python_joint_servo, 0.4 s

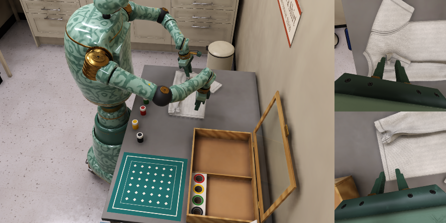R joints 75 13 -84 65 113 -108 86, 509 -77 70, -18 0 -98, 0 100 0, 29. L joints 61 46 -77 113 82 -99 78, 448 197 72, 22 0 -98, -31 -95 -7, 27. Torso joints 352. Base. Camera 499 -1273 1261, -9 69 -72, 99 11 -1
right.servo_j([1.309, 0.232, -1.462, 1.141, 1.977, -1.879, 1.496])
right.gripper.move(0.029)
left.servo_j([1.068, 0.802, -1.346, 1.976, 1.423, -1.720, 1.355])
left.gripper.move(0.027)
torso.move(0.352)
base.move(0.000, 0.000, 0.000)

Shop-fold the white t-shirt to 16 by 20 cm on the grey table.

right.servo_j([1.313, 0.241, -1.455, 1.156, 1.869, -1.817, 1.476])
left.servo_j([0.920, 0.881, -1.352, 2.165, 1.065, -1.660, 1.694])
